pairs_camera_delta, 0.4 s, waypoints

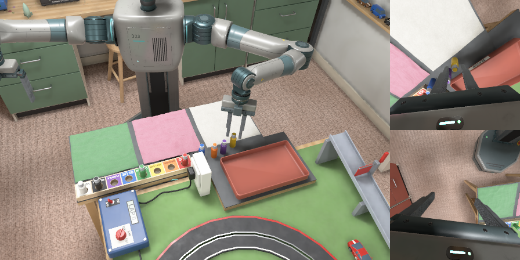R -686 -119 1296, -1 66 75, 100 -2 4, 128. L 160 16 1398, -6 78 63, 98 18 -13, 38. Camera 1130, 1 -66 -75

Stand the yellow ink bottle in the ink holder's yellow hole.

R: position x=+0 y=+0 z=+0 rotation rx=-0.1 ry=+0.0 rz=+0.0 | L: position x=+0 y=+22 z=+24
